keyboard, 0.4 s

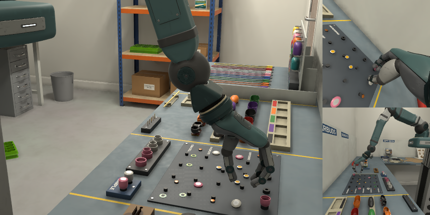R 165 370 680, -1 100 0, 98 1 -21, 25, tips 15 27 125, 21 67 125, 4 67 126. Camera 1227, 0 32 95, 100 -1 0

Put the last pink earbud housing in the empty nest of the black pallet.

> d27 f8 s25 e2 x1
